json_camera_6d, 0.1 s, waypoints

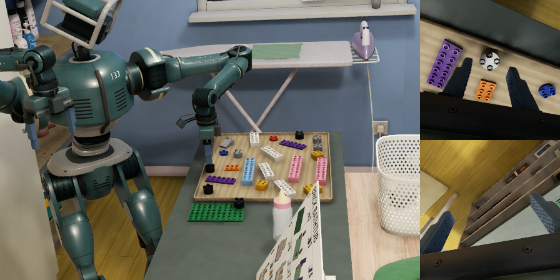R -405 -8 1647, 7 92 39, 62 -35 70, 110. L -2 55 2097, 7 91 40, 3 -40 91, 50. Base. Camera 945, -7 -91 -40
{"right": {"position": [-0.405, -0.008, 1.647], "rotation": [-0.781, -0.191, 0.595, 0.620, -0.349, 0.702], "gripper": 0.110}, "left": {"position": [-0.002, 0.055, 2.097], "rotation": [-0.997, 0.053, 0.055, 0.029, -0.403, 0.915], "gripper": 0.050}, "base": [0.000, 0.000, 0.000]}

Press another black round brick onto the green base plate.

{"right": {"position": [-0.405, -0.008, 1.647], "rotation": [-0.778, -0.192, 0.598, 0.624, -0.348, 0.700], "gripper": 0.110}, "left": {"position": [-0.001, 0.077, 2.105], "rotation": [-0.997, 0.052, 0.055, 0.029, -0.403, 0.915], "gripper": 0.050}, "base": [0.000, 0.000, 0.000]}
